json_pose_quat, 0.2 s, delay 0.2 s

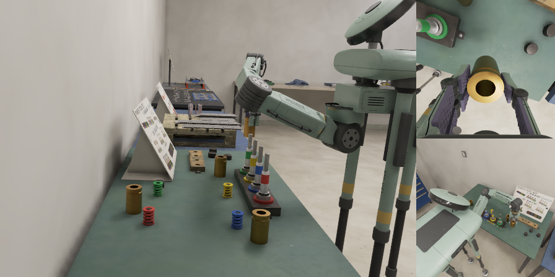R 494 -296 212, 0 -1 -100, 34 -94 1, 46. Base. Camera 806 1280 485, -9 -97 -22, -100 8 5
{"arm": {"position": [0.494, -0.296, 0.212], "rotation": [0.003, 0.985, 0.174, 0.001], "gripper": 0.046}, "base": [0.000, 0.000, 0.000]}

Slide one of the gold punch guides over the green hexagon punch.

{"arm": {"position": [0.512, -0.195, 0.263], "rotation": [-0.001, 0.985, 0.174, 0.000], "gripper": 0.036}}
